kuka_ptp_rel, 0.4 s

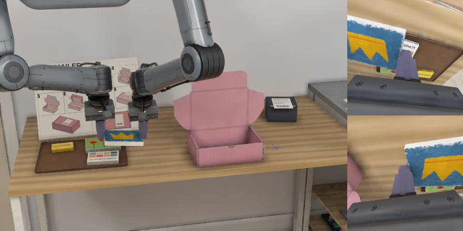R joints -30 14 -28 104 17 -60 7, 233 -150 855, 20 2 -98, -14 99 -1, 0. L joints -18 -2 -55 89 62 -60 1, 211 -7 873, 20 4 -98, -14 99 1, 0. Torso joints 662. Base. Camera -1429 -131 1585, 93 -7 -37, -8 -100 -2

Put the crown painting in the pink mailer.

R: PTP_REL {A1 0.07, A2 -0.03, A3 -0.16, A4 -0.06, A5 0.15, A6 0.01, A7 -0.02}
L: PTP_REL {A1 -0.02, A2 0.11, A3 0.02, A4 0.11, A5 0.05, A6 -0.04, A7 -0.06}
L: GRIP(0.4)
SET_base({forward 9.6, left -99.0, turn_left -0.89})
